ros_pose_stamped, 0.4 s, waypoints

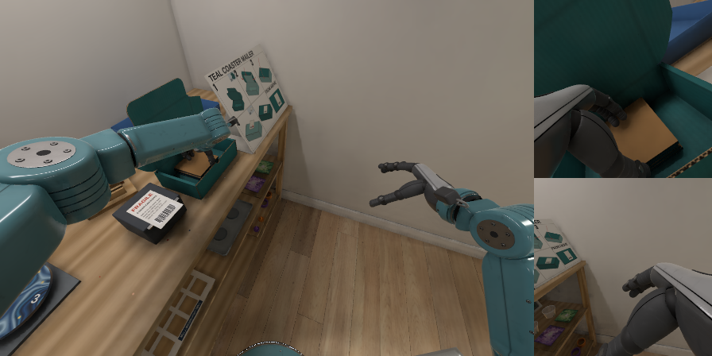R 450 -331 128, 52 50 -69, 78 -60 15, 96, tips 15 -11 123, 21 104 125, 4 105 125. L 701 137 51, 20 -1 -98, -50 -86 -9, 68, tips 15 -5 124, 21 -88 125, 4 -88 125. Base. Camera 179 -12 484, 68 -10 -73, -14 -99 0
right_pose: {position: {x: 0.4496, y: -0.3309, z: 0.1277}, orientation: {x: -0.810, y: -0.433, z: -0.381, w: 0.108}}
right_gripper: {position: 0.0960}
right_thumb: {thumb_x: 0.0151, thumb_y: -0.0110, thumb_z: 0.1234}
right_index: {index_x: 0.0212, index_y: 0.1043, index_z: 0.1247}
right_middle: {middle_x: 0.0040, middle_y: 0.1051, middle_z: 0.1253}
left_pose: {position: {x: 0.7009, y: 0.1372, z: 0.0510}, orientation: {x: -0.960, y: 0.263, z: -0.097, w: 0.020}}
left_gripper: {position: 0.0676}
left_thumb: {thumb_x: 0.0151, thumb_y: -0.0054, thumb_z: 0.1245}
left_index: {index_x: 0.0212, index_y: -0.0879, index_z: 0.1253}
left_middle: {middle_x: 0.0039, middle_y: -0.0881, middle_z: 0.1250}
base: {forward: 0.0000, left: 0.0000, turn_left: 0.000}

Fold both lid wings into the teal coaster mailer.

right_pose: {position: {x: 0.4992, y: -0.2739, z: 0.1574}, orientation: {x: -0.774, y: -0.497, z: -0.376, w: 0.114}}
right_gripper: {position: 0.0630}
right_thumb: {thumb_x: 0.0152, thumb_y: 0.0096, thumb_z: 0.1244}
right_index: {index_x: 0.0211, index_y: 0.0840, index_z: 0.1256}
right_middle: {middle_x: 0.0041, middle_y: 0.0844, middle_z: 0.1253}
left_pose: {position: {x: 0.6924, y: 0.1278, z: 0.1181}, orientation: {x: -0.952, y: 0.278, z: -0.119, w: 0.052}}
left_gripper: {position: 0.0524}
left_thumb: {thumb_x: 0.0152, thumb_y: -0.0143, thumb_z: 0.1245}
left_index: {index_x: 0.0212, index_y: -0.0793, index_z: 0.1253}
left_middle: {middle_x: 0.0039, middle_y: -0.0805, middle_z: 0.1250}
base: {forward: 0.0001, left: -0.0001, turn_left: 0.000}
